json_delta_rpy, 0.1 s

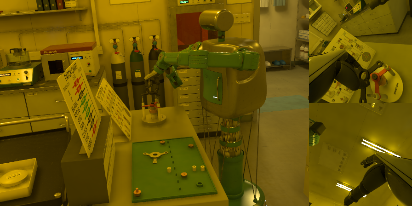R 377 -252 347, 93 0 36, -36 0 93, 96, tips 15 -12 123, 21 106 124, 4 106 125. L 467 -124 194, 0 1 -100, -70 71 1, 20, tips 15 -23 124, 15 -69 125, 7 -45 62. Base. Camera 1128 1519 702, -36 -88 -31, -91 40 -8

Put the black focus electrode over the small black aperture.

{"left": {"position": {"x": -0.6, "y": -3.8, "z": -0.5}, "grip": 0.05}}
